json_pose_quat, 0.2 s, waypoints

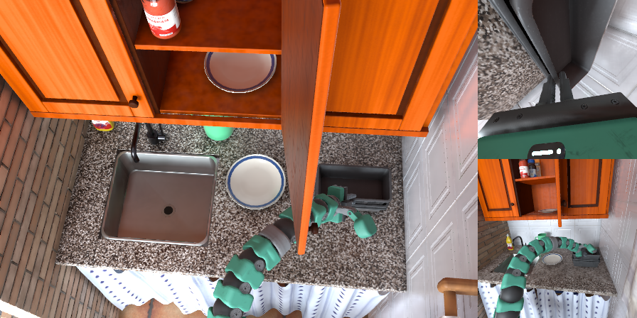R 650 -401 138, 48 -57 -67, 82 0 58, 10. Camera -39 -207 1844, 43 10 -90, 10 -99 -7
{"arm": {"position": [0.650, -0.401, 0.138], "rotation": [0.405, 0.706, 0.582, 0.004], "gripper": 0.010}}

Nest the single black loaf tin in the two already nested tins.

{"arm": {"position": [0.650, -0.401, 0.114], "rotation": [0.405, 0.707, 0.580, 0.006], "gripper": 0.000}}
